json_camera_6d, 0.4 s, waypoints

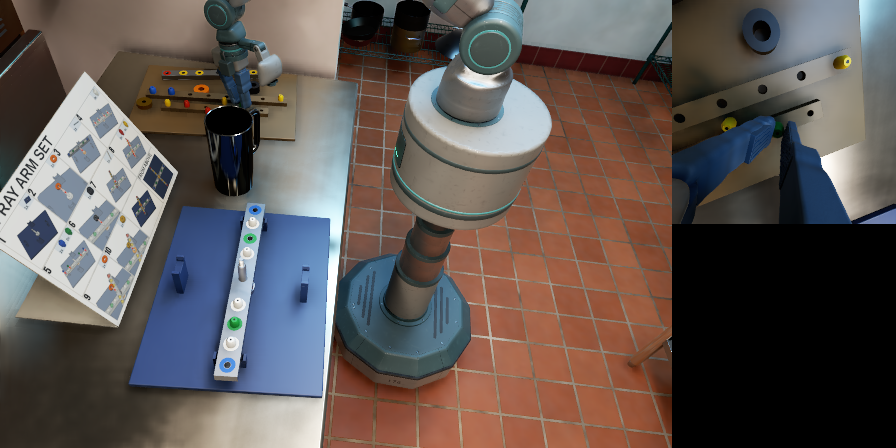R -247 -327 1340, 6 72 70, 84 34 -42, 13. Base. Camera 1777, 10 -64 -76
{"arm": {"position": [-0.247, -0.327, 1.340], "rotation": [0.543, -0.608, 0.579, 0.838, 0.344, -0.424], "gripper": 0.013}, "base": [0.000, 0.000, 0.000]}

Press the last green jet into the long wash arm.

{"arm": {"position": [-0.237, -0.365, 1.289], "rotation": [0.538, -0.615, 0.577, 0.840, 0.339, -0.423], "gripper": 0.007}, "base": [0.000, 0.000, 0.000]}
